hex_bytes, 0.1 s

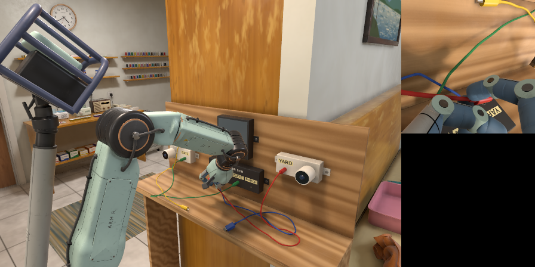R 33 453 896, -23 79 57, -34 -61 71, 15, tips 0 29 101, 9 2 131, -8 1 131. Base. Camera 1393, -1 27 96, 100 3 0

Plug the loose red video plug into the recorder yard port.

7FC84A82F7F976C8C4FFF800800800800800800800800800800800800
